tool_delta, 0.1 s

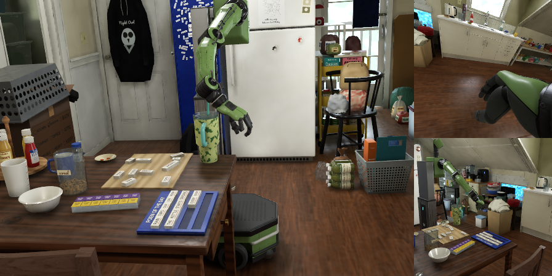R 104 470 1664, 17 96 24, 80 1 -60, 30, tips 15 24 125, 23 70 126, 7 70 125, -10 40 66. Base. Camera 653, -2 28 96, 100 7 0

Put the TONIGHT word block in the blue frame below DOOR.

R500500500500500500501t501500500i500500500m500500500r500500500 B477500524
